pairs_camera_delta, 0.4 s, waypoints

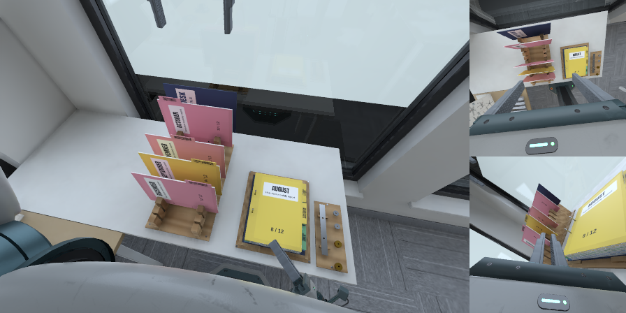R 127 284 633, -54 -71 45, 33 32 89, 14. L -81 -264 387, 0 58 81, 98 16 -12, 128. Base. Head 12 54. Camera 819, 0 -58 -81

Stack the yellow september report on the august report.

R: position x=-39 y=-64 z=+19 rotation rx=+12.5 ry=+5.0 rz=-25.3 grip=+3 | L: position x=+0 y=+0 z=+0 rotation rx=+0.1 ry=+0.0 rz=+0.0 | base forward=+0 left=+0 turn_left=+0.0
